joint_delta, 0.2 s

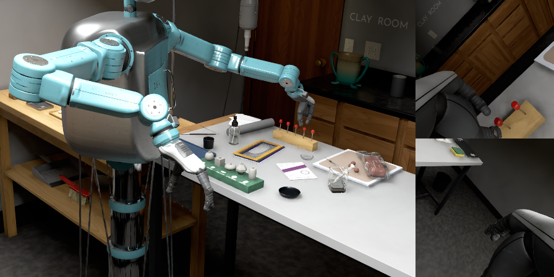R joints 77 108 -92 127 53 -52 58, 323 -504 222, 0 1 -100, 91 -42 0, 96, tips 15 -12 123, 21 106 124, 4 106 125. L joints 55 44 -56 57 31 -67 70, 574 495 108, -1 -1 -100, -60 -80 1, 11, tips 15 -28 124, 15 -65 125, 6 -44 74. Torso joints 571. Base. Camera 571 -1697 829, -16 92 -35, 98 19 4

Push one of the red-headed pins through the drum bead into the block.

L508489501474492500505499t500500500i500500500m500500500 B500500500
